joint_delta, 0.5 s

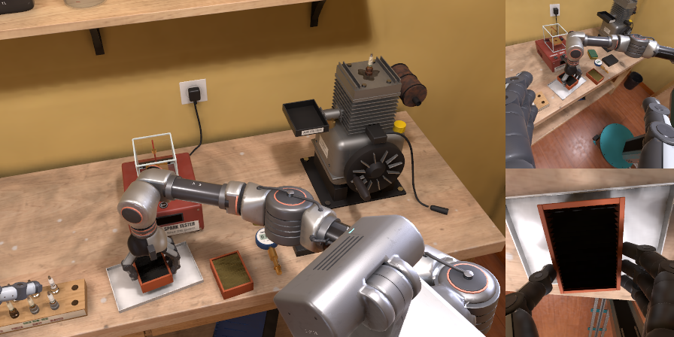R joints 82 -11 -80 30 -104 89 -39, 652 85 937, 0 0 -100, -16 -99 0, 75, tips 0 -49 145, 23 44 146, 0 44 147, -23 44 147. L joints 61 69 -11 92 -55 95 -112, 454 377 1364, 34 -81 -48, -87 -46 16, 126, tips 0 76 145, 23 -74 147, 0 -74 147, -23 -74 147. Torso joints 713. Base. Camera -160 318 2012, 62 -41 -68, -56 -83 -1

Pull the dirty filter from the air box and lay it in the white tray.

R493508497517498496508485t500517499i500491499m500490499r500490499 L499500500500500500500500
